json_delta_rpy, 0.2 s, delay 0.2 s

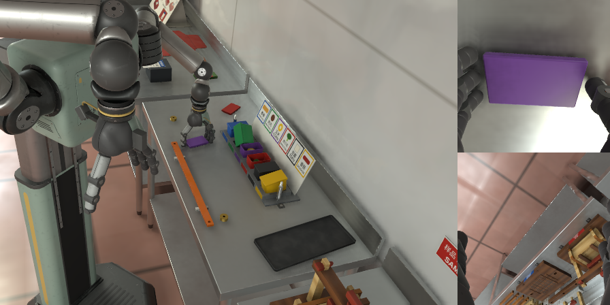R 455 -309 549, 0 0 -100, 0 100 0, 126, tips 0 -75 145, 23 74 147, 0 74 147, -23 74 147. L 96 561 18, 0 0 -100, -47 -88 0, 101, tips 0 60 145, 23 -59 147, 0 -59 147, -23 -59 146. Base. Camera 901 -799 1101, -35 73 -58, 86 50 11

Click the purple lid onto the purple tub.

{"left": {"grip": 0.63, "thumb": {"thumb_x": 0.0, "thumb_y": -4.7, "thumb_z": 0.0}, "index": {"index_x": 0.0, "index_y": 6.7, "index_z": 0.0}, "middle": {"middle_x": 0.0, "middle_y": 6.7, "middle_z": 0.0}, "ring": {"ring_x": 0.0, "ring_y": 1.8, "ring_z": 0.0}}}
